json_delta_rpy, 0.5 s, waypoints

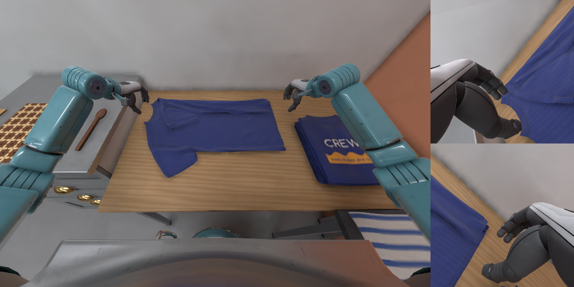R 625 -308 961, 15 0 -99, 99 0 15, 51, tips 15 14 124, 21 79 125, 4 79 125. L 608 302 961, 14 1 -99, -97 21 -14, 48, tips 15 -15 124, 21 -78 125, 4 -79 125. Base. Head 0 55. Camera 139 0 1356, 57 0 -82, 0 -100 0

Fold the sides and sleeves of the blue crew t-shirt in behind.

{"right": {"position": {"x": -108.1, "y": 7.4, "z": -59.4}, "rotation": {"roll": -0.1, "pitch": 6.6, "yaw": 0.0}, "grip": 0.52, "thumb": {"thumb_x": 0.2, "thumb_y": 0.0, "thumb_z": 0.0}, "index": {"index_x": 0.0, "index_y": -0.2, "index_z": 0.0}, "middle": {"middle_x": 0.0, "middle_y": -0.2, "middle_z": 0.0}}, "left": {"position": {"x": -170.0, "y": -81.8, "z": -59.0}, "rotation": {"roll": -0.4, "pitch": 6.3, "yaw": 8.9}, "thumb": {"thumb_x": -0.2, "thumb_y": 0.2, "thumb_z": 0.0}, "index": {"index_x": 0.0, "index_y": 0.7, "index_z": 0.0}, "middle": {"middle_x": 0.0, "middle_y": -0.6, "middle_z": 0.0}}}
